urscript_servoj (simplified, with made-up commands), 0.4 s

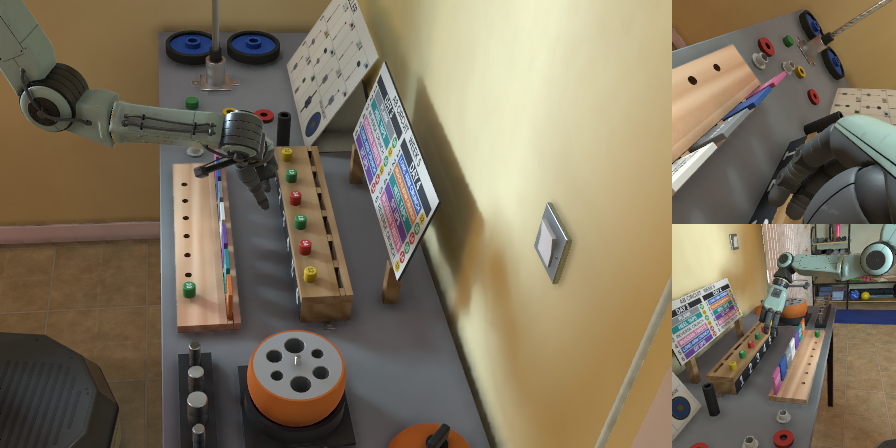R joints 8 22 72 39 -89 -115, 638 47 132, 33 3 -94, -18 98 -3, 34, tips 20 29 149, 30 82 150, 8 83 150, -14 48 79. Torso joints 825. Base. Camera 695 -1397 1254, 5 77 -63, 100 0 8
servoj([0.1466, 0.3773, 1.2559, 0.6825, -1.5552, -1.9999])
rq_move(180)
set_thumb([0.020, 0.029, 0.149])
set_index([0.030, 0.082, 0.150])
set_middle([0.008, 0.083, 0.150])
set_ring([-0.014, 0.048, 0.079])
set_torso([0.825])
set_base([0.000, 0.000, 0.0000])

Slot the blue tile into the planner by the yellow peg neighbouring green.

servoj([0.0010, 0.4013, 1.2682, 0.5240, -1.7353, -2.3249])
set_thumb([0.019, 0.029, 0.149])
set_index([0.031, 0.083, 0.150])
set_base([0.000, 0.000, -0.0002])
